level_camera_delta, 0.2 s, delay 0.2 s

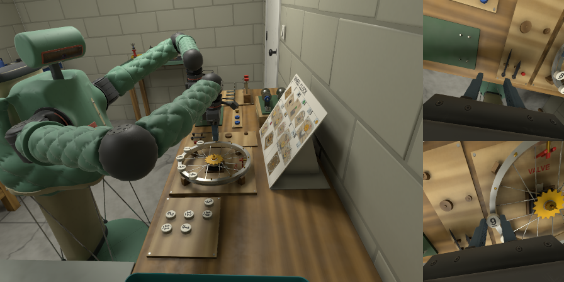R -23 487 932, 0 100 0, -8 0 -100, 29. L -98 430 1128, 0 100 0, -8 0 -100, 45. Base. Camera 559, -4 48 88, 100 8 0

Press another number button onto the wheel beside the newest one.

R500500498500500500471 L500500500 B500500500
